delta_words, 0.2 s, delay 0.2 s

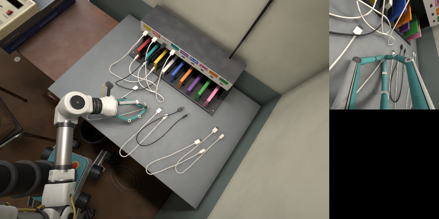R -21 827 273, 78 60 18, 49 -40 -77, 3, tips 0 -8 199, 7 3 199, -6 6 200. Base. Camera 841, 8 95 31, 100 -8 0

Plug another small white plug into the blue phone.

R right 1 up 9 tipaway 0 close 3t500507498i491497497m506490497 B500500500
